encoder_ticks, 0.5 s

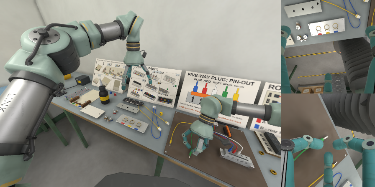R joints 100 50 -112 106 -85 93 99, 379 -213 39, -42 28 -87, -10 93 35, 21, tips 0 -19 133, 16 9 132, -16 9 133. L joints 122 9 -108 54 -101 124 -90, 577 81 295, 0 0 -100, 0 -100 0, 142, tips 0 82 147, 71 -41 147, -71 -41 147. Torso joints 268. Base. Camera 116 7 517, 84 8 -54, 9 -100 0
3184,2618,778,3259,1082,3103,3178,21,0,-19,133,16,9,132,-16,9,133,3437,2153,825,2663,899,3456,1019,142,0,82,147,71,-41,147,-71,-41,147,268,0,0,2048

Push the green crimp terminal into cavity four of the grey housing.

3138,2595,761,3212,1084,3091,3275,21,0,-19,133,15,9,133,-16,10,132,3437,2153,825,2664,899,3456,1019,142,0,82,147,71,-41,147,-71,-41,147,268,0,0,2048
